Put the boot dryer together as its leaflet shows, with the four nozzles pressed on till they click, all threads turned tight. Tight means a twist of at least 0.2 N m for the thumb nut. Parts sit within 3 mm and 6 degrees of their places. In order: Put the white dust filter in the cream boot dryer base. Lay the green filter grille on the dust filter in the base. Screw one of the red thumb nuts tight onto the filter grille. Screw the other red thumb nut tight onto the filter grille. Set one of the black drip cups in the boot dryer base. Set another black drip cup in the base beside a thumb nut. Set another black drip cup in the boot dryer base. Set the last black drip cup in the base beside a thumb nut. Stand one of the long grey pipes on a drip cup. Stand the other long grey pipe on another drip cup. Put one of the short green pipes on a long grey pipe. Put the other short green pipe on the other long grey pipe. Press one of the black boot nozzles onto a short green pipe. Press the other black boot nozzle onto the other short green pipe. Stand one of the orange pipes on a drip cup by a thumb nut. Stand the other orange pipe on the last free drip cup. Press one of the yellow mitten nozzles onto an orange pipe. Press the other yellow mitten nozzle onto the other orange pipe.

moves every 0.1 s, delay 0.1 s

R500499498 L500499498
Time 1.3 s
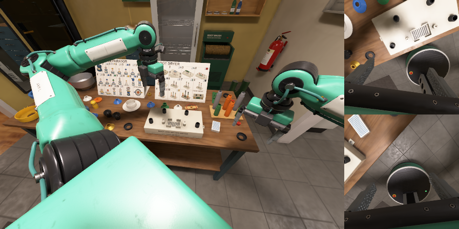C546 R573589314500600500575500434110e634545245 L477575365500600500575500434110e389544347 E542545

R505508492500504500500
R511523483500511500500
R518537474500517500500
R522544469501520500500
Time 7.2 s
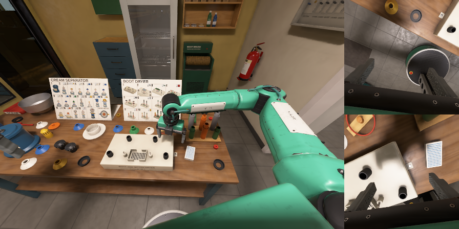C542 R497621338500600500597500476110e590564344 L375577287500600500597500525110e340545203 E486542

hold
hold
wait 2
R516507498500500500464
R531517497
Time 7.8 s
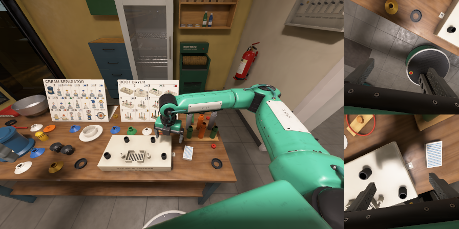C542 R496622337500600500597500477110e588564345 L374577285500600500596500527110e341545201 E485542

R543525496
R545528496
R543530496
R537530497
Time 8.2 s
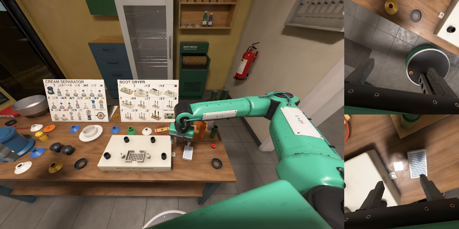C542 R512632336500600500597500477074e603568339 L374576285500600500596500527110e340545201 E485542

R526527497
R516522498
R508513499
hold
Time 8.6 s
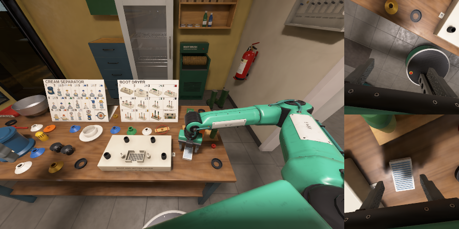C542 R522643336500600500597500477074e613573333 L374576285500600500596500527110e340545201 E485542

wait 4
R500499499
hold
hold
hold
R500510499500501500500
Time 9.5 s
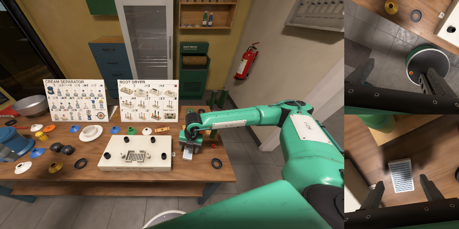C542 R522643335500600500597500477074e614573332 L374577285500600500596500527110e340545201 E485542

R501520498
R501523498e498509500
R501518499e498504501
R500510499e498503501
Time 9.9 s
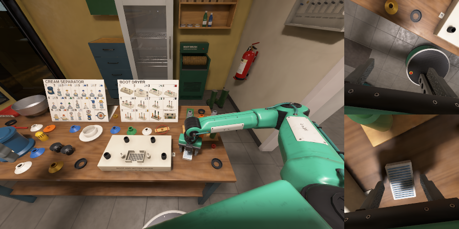C542 R522651335500600500597500476074e613576332 L374577285500600500596500527110e340545201 E485542

hold
hold
R501499500
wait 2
R501499499500500501470
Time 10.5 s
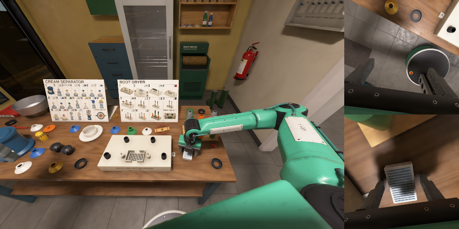C542 R522652335500600500597500476074e613577332 L374576285500600500596500527110e340545201 E485542

hold
hold
hold
hold
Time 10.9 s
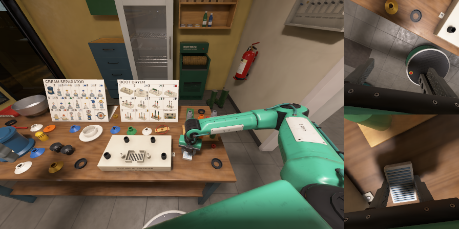C542 R522652335500600500597500476050e613576332 L374576285500600500596500527110e340545201 E485542

hold
R499493499500501500492
R498481499500504500500
R491467498500510500500
R481457496500517500500
R469453493500523500500
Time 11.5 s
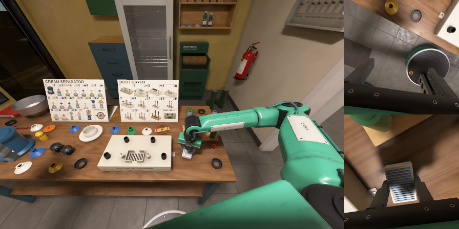C542 R520645335499600500595500469049e612574333 L374576285500600500596500527110e340545201 E485542

R460454491500527500500
R452459489500529500500e450485526
R448464489500529500500e442488524
R445470488500528500500e439490521
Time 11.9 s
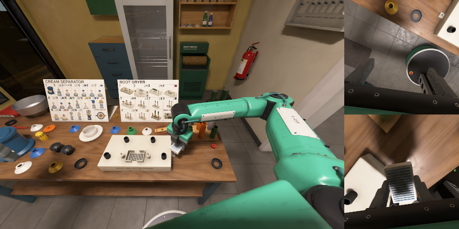C542 R504627332500600500578500437049e597569342 L374576285500600500596500527110e340545201 E485542

R442477487500528501500
R439487487500529501500
R438496487500529501500
R442508488500528501500
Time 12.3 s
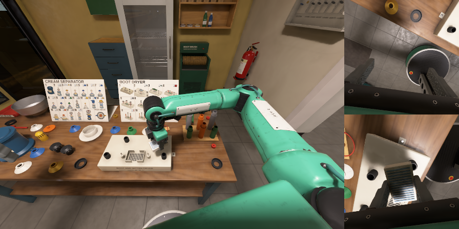C542 R480617327500600500546500411049e570565349 L374576285500600500596500527110e341545201 E485542

R447520489500527501500
R459526491500523501500
R471525494501518501500
R485518497501511501500
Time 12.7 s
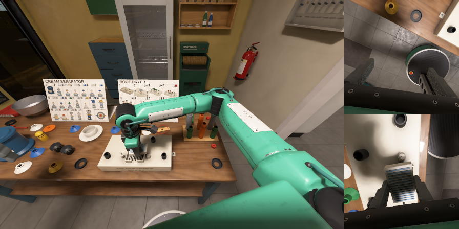C542 R458623322500600500510500400049e547570348 L374576285500600500596500527110e341545201 E485542

R495509499500505501500
hold
hold
hold
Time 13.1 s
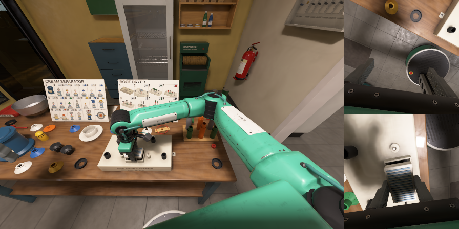C542 R454628321500600500499500400049e543573347 L374576285500600500596500527110e341545201 E485542

R502501499495500494500
R503502499491500489500
R503504499493500491500
R502505499
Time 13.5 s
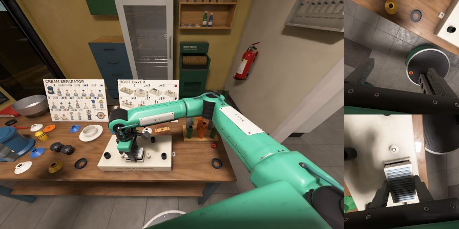C542 R454629321507600494499494400049e541574347 L374576285500600500596500527110e341545201 E485542

R501504500
R500502502
R499502502501500502500
R499503501502500503500
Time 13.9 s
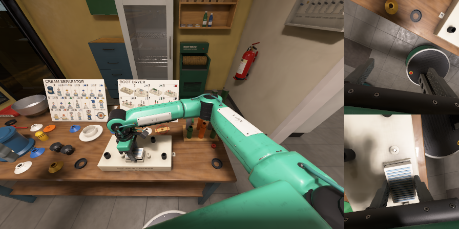C542 R454631322510599491499491400049e539575346 L374576285500600500596500527110e341545201 E485542

R500505500504500505500
R501507499506500506500
R501509499505500506500
R502510499504500505500
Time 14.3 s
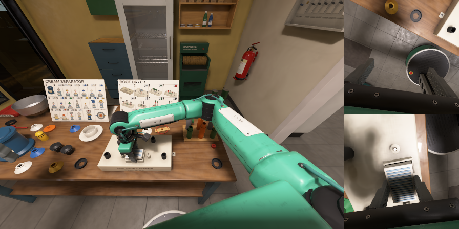C542 R454633322504600497500497400049e542576347 L374576285500600500596500527110e341545201 E485542

R502509499
R501506499
R501503499
hold
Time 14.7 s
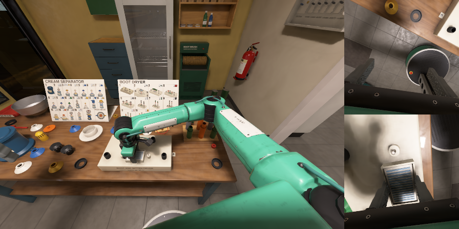C542 R454637322500600500500500400049e544578347 L374576285500600500596500527110e341545201 E485542

hold
R501500499500500500527
hold
hold
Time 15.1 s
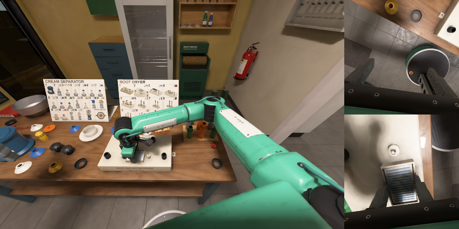C542 R454637322500600500500500400055e543578347 L374576285500600500596500527110e341545201 E485542

hold
R502491500
R503477501
R509466509500507501500
